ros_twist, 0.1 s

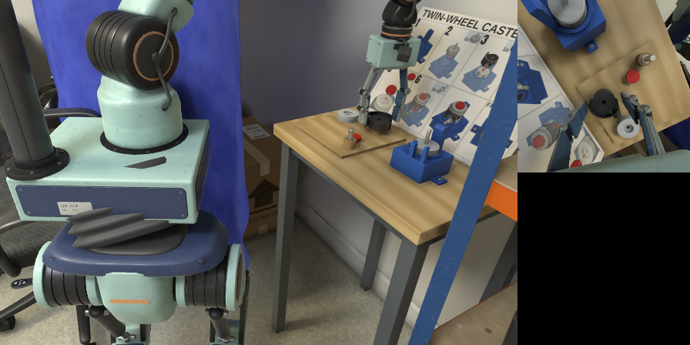R 292 -494 876, 0 0 -100, -23 97 0, 76. Base. Camera -595 -193 1250, 85 -1 -52, 0 -100 2

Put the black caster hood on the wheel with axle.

twist: {linear: {x: 0.004, y: -0.001, z: -0.011}, angular: {x: 0.00, y: 0.00, z: 0.00}}
gripper: {position: 0.076}
cmd_vel: {linear: {x: 0.000, y: 0.000}, angular: {z: 0.00}}
